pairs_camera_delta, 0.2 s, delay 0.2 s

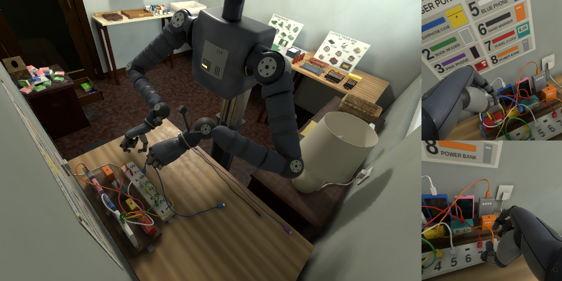R -334 56 872, -15 95 28, -94 -5 -33, 15, tips 18 25 106, 17 68 108, 6 44 74, -10 40 66, -21 39 60. L -204 73 685, -57 56 60, 64 -15 75, 0, tips 15 -38 125, 16 -54 126, 6 -45 63, -10 -43 56, -22 -42 51. Base. Camera 856, 12 -68 -72

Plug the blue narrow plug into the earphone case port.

R: position x=+0 y=+0 z=+0 grip=+37 thumb thumb_x=+1 thumb_y=-27 thumb_z=+18 index index_x=-2 index_y=+31 index_z=+17 middle middle_x=+0 middle_y=+0 middle_z=+0 ring ring_x=+0 ring_y=+0 ring_z=+0 little little_x=+1 little_y=+0 little_z=-1 | L: position x=+0 y=+0 z=+0 thumb thumb_x=+1 thumb_y=-14 thumb_z=-5 index index_x=+2 index_y=+13 index_z=-5 middle middle_x=+0 middle_y=+1 middle_z=+1 ring ring_x=+0 ring_y=+0 ring_z=+0 little little_x=+0 little_y=+0 little_z=+0 | base forward=+0 left=+0 turn_left=+0.0
